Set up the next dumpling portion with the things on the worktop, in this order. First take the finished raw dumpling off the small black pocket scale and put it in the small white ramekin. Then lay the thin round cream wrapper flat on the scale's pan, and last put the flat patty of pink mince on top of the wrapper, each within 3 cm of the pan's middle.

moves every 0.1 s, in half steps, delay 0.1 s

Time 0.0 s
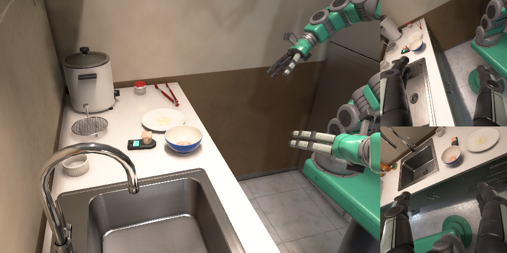C532 R584603512433565465490539592126t500425646i512574647m488574647e663539485 L581601392485556582594532495126t500575645i512426647m488426647e655560330

hold
R487504498t500506500i500494500m500494500
R470512496503500501500t500512500i500489500m500489500
R448518492507500501500t500511500i500489500m500489500
R426524490509500500500t500509499i500490499m500490499
R416530489509502500500t500507500i500489500m500489500e447502504
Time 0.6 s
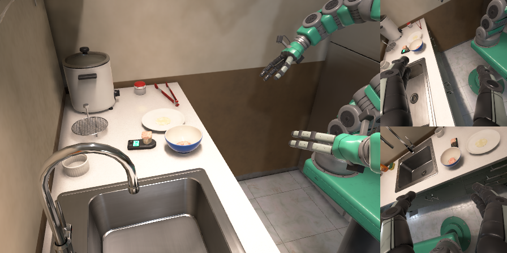C532 R578606512433566466490537592110t500436646i512563647m488563647e660539487 L581601392485556582594532495126t500575645i512426647m488426647e655560330

R413530486510502501500t500506500i500489500m500489500e444504501
R414532488510502501500t500506500i500488500m500488500e448506510
R411534487510502501500t500506500i500489500m500489500e448506517
R407536485510502501500t500507500i500489500m500489500e442508518
R405536484511502503500t500508500i500490500m500490500e435510515
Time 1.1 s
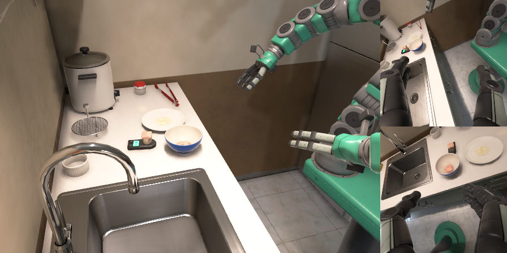C532 R551615508434569472490528595081t500447646i512545647m488545647e644540491 L581601392485556582594532495126t500575645i512426647m488426647e655560330

R404536487511504503500t500509500i500495500m500495500e428510514
R402538487513504502500t500509500i500496500m500496500
R401536486513502502500t500509500
R400536484511502503500t500499500i500497500m500497500
R401534486511504503500t500509499i500490499m500490499
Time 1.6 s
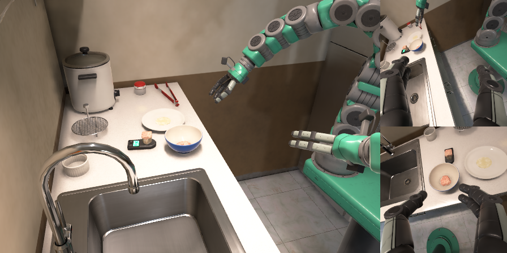C532 R524625505433572479490519598060t500460646i512537647m488537647e622542496 L581601392485556582594533495126t500575645i512426647m488426647e655560330

R401538486511502503500t500504500i500499500m500499500
R402536487511502503500t500503500i500502500m500502500
R401536486511502503500
R401536486511502503500
R402538487511502503500
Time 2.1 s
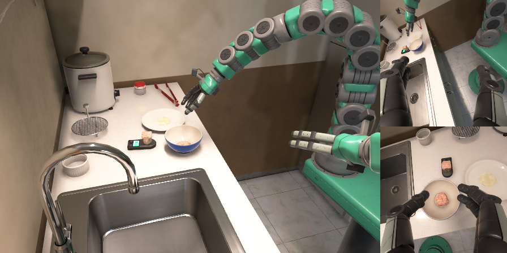C532 R497635501434573486490510599055t500463646i512535647m488535647e597549494 L581601392485556582594532495126t500575645i512426647m488426647e655560330

R405534488509502504500
R416530489509502504500
R429526491507502505500e442536477
R449518494505502504500e459528484
R466512496504500503500
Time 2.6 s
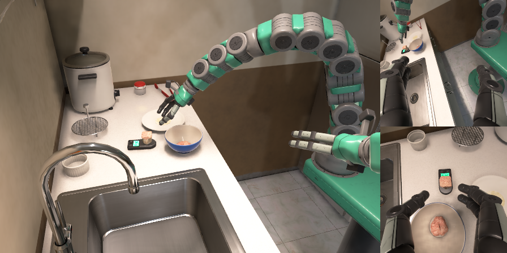C532 R475644498433574493491502600056t500463646i512536647m488536647e575559486 L581601392485556582594532495126t500575645i512426647m488426647e655560330

R483506498
hold
hold
hold
hold
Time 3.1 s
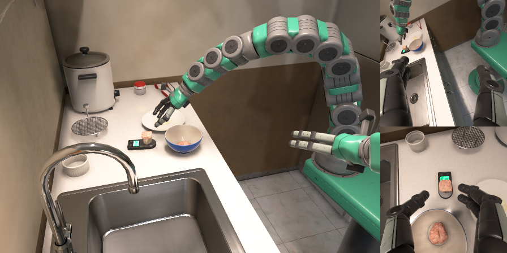C532 R472645498432573494491500600056t500463646i512536647m488536647e571562486 L581601392485556582594532495126t500575645i512426647m488426647e655560330

R489514501t500501500i500499500m500499500
R479532503
R473546501501498502500
R470554498
R470554500
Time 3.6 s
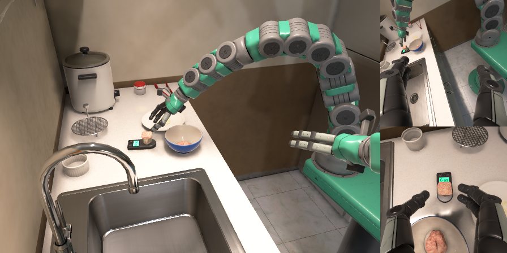C532 R467652498432573493490500599055t500463646i512535647m488535647e566565488 L581601392485556582594532495126t500575645i512426647m488426647e655560330

R474546503
R482534501500498500500
R488524500
R496512500
R499504498
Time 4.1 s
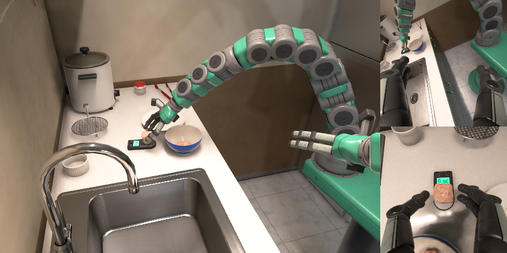C532 R461662498432573492489500599054t500464646i512535647m488535647e558572492 L581601392485556582594532495126t500575645i512426647m488426647e655560330

hold
R500500500t500503500i500497500m500497500
Rt500509500i500492500m500492500
Rt500512500i500488500m500488500
Rt500503500i500498500m500498500
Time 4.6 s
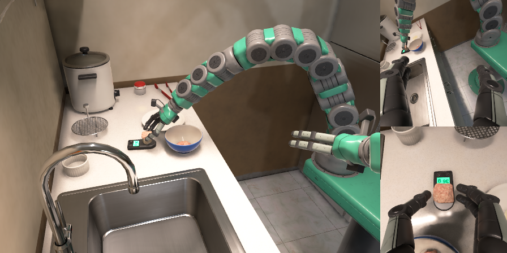C532 R461662498432573492489500599044t500469646i512530647m488530647e558572493 L581601392485556582594532495126t500575645i512426647m488426647e655560330

Rt500505498i500496499m500496499
Rt500504500i500496500m500496500
Rt500504499i500497499m500497499
Rt500504499i500497499m500497499
Rt500505499i500497499m500496499
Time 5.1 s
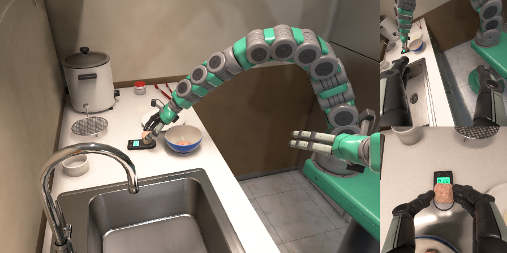C532 R461662498432573492489500599032t500475645i512524646m488525646e558572493 L581601392485556582594532495126t500575645i512426647m488426647e655560330

hold
Ri500498500
Ri500498500
hold
Rt500503499
